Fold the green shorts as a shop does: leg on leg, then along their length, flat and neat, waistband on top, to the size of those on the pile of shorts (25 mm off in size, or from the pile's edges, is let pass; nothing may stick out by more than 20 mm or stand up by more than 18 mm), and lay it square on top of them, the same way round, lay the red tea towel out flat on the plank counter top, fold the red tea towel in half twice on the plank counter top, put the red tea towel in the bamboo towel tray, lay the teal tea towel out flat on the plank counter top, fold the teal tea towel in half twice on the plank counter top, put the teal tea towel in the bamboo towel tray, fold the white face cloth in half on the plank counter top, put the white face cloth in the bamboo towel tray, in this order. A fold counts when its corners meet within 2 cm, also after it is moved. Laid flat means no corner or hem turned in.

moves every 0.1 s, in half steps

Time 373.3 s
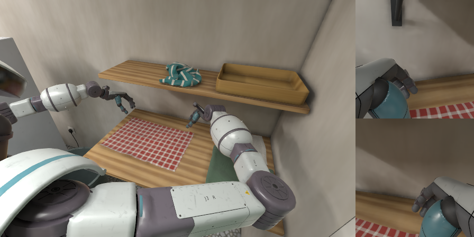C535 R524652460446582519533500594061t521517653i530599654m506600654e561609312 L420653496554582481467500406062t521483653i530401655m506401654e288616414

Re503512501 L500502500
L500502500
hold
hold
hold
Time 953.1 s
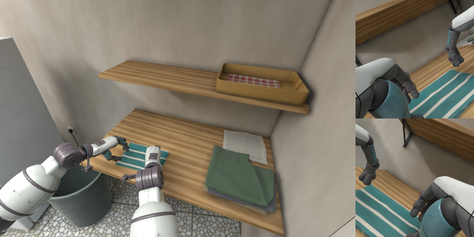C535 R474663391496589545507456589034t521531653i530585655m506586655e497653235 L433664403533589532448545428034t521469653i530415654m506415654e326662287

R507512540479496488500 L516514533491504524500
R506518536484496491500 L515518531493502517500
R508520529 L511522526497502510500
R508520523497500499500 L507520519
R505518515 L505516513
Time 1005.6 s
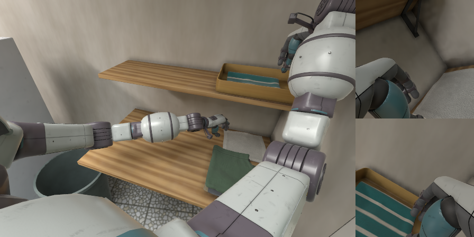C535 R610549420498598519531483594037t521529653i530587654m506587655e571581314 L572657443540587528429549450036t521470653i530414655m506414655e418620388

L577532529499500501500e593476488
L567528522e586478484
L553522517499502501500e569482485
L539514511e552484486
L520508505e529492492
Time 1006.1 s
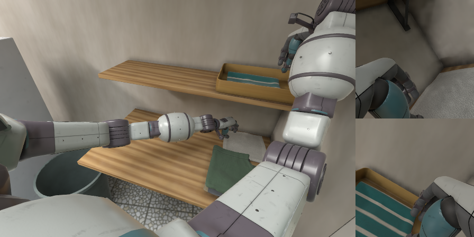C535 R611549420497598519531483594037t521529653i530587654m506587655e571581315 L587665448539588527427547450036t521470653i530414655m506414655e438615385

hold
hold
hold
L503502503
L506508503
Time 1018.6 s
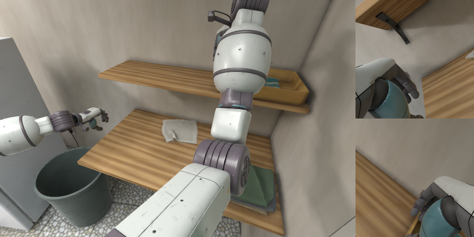C535 R544549428494598518509483598037t521529653i530587654m506587655e529581317 L393651447512591541474542413036t521470653i530414655m506414655e287610332

Le521552476
Le529562469
Le532560470
Le536562468
R500504500 Le542564468
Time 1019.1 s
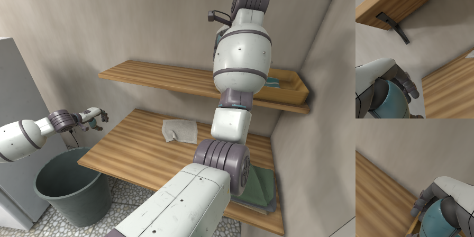C535 R544549428494598518509483598037t521529653i530587654m506587655e529581317 L394651447512591540474542413036t521470653i530414655m506414655e294624325

Le546562467
Le550562468
Le554562468
L500500500e561560468
Le565556469
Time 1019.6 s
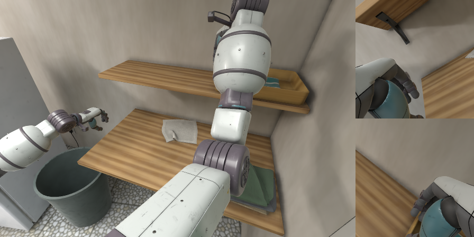C535 R544549428494598518509483598037t521529653i530587654m506587655e529581317 L394651447513591540474542413036t521470653i530414655m506414655e307639317

L498502501e558546473
Le535528484
L500500500
hold
hold
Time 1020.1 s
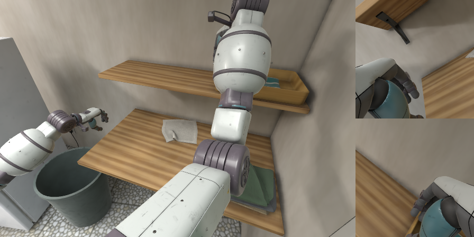C535 R544549428494598518509483598037t521529653i530587654m506587655e529581317 L393651447512591540474542413036t521470653i530414655m506414655e314646313

hold
R490500484 L504500499
R477502470501500497500i500499500 L508500499500502500500
R463504449502500495500 L514500497500506500500
R453504438504500494500 L520500495500508500500
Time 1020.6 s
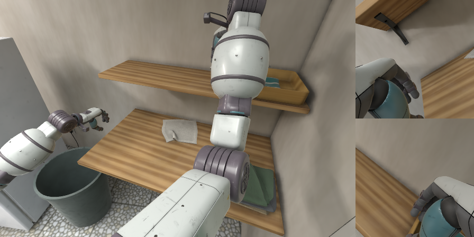C535 R540550423496598519509481598037t521529653i530586654m506587655e529586314 L395651447513591540473542414036t521470653i530414655m506414655e314645314

R448508429504502494500t500502500m500499500 L524500496500508500500
R445512428504502494500t501506499i500497499m500498499 L528500496500510500500
R449516433502500495500t501500500i500501500m500499500 L533500497500510500500
R455520444502500495500t500499500i500500501 L535502498500510500500
R461528456505500496500i500501501 L537500497500508500500
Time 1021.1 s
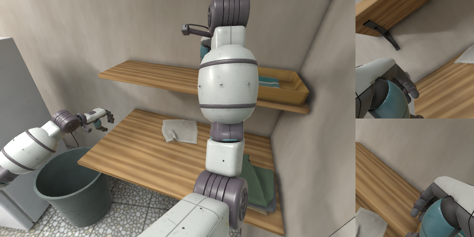C535 R527552406502597524509476597034t522531653i530586654m506585654e529601307 L403651445516591539465542416036t521470653i530414655m506414655e315644316

R467540465506500498500 L540500499500508500500
R472558469506500500500 L544502497500508500500
R476576473506500500500 L546502499500508500500
R479592476506502500500 L549500502500506500500
R480600479509502501500 L552500503500506500500
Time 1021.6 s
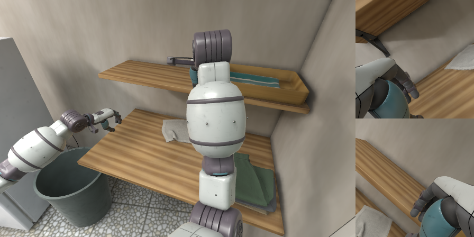C535 R520569398504595531509469595035t522531653i530586655m506586655e527619295 L414651445518591538460542419036t521470653i530414655m506414655e321644320

R482604485509500501500e468588428 L552502503500506500500
R483604489508500499500 L554502502500508500500
R486598496508502499500 L552502503
R488596502 L550502504499506498500
R493592509504500501500 L552502503499506498500
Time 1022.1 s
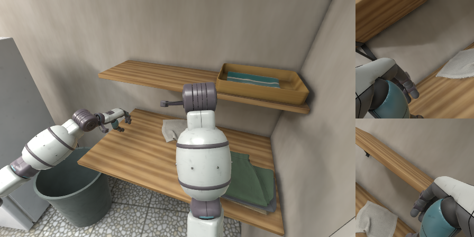C535 R516594396504593537510462592035t522531653i530586655m506586655e519638277 L428652446521591537455542421036t521470653i530414655m506414655e330645324

R496592514504500499500 L551504505500506500500
R499594522504500499500 L553506507500506500500
R500592525504500501500 L554506509500506500500
R502592531504502501500 L552504509
R502590535 L554506509502504499500
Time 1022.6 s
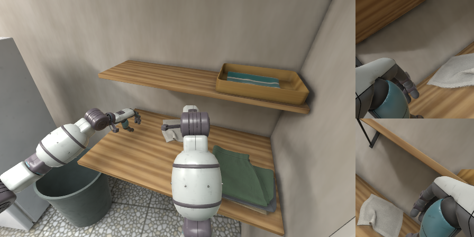C535 R516618402505591540511460591035t522531653i530586655m506586655e512648266 L442653448522591535452542423036t521470653i530414655m506414655e339644329

R503584539504500499500 L556508508502506499500
R505582538504500499500 L555508512500506500500
R506574540506502498500 L555508512500506500500
R507568544 L557508512
R508560548 L555510512500504500500
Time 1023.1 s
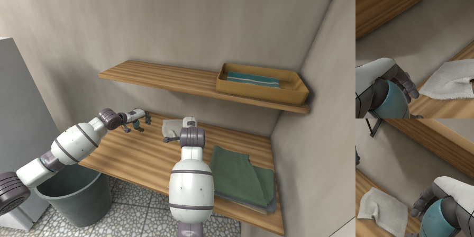C535 R518639413506590543511457590035t522531653i530586655m506586655e507651264 L457655450524591535448542426036t521470653i530414655m506414655e350642333

R510554552503500501500 L556510514500504500500
R512552557 L558514515502506499500
R514550565 L561516517501506497500
R517546572 L560516519501504497500
R519544578 L560518519502504499500
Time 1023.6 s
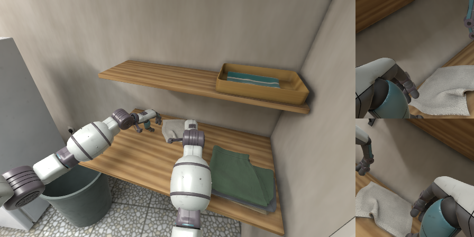C535 R521653429505590543511457589035t522531653i530586655m506586655e504648273 L472658454526590534445543428036t521470653i530414655m506414655e363639338

R520540582e509462562 L560520519502504499500
R524534585e523450564 L560520521502504499500
R525528582 L555520519500504500500
R524522574 L550518516500504500500
R517514560 L539514514
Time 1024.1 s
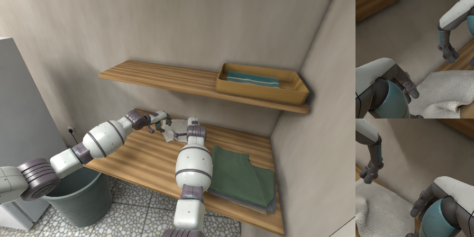C535 R527662449505590543512457589035t522531653i530586655m506586655e507636290 L487663459527590533442543431036t521470653i530414655m506414655e376633342

R511506543 L527508510501502497500
R506500523 L514504504
hold
L500498500
hold
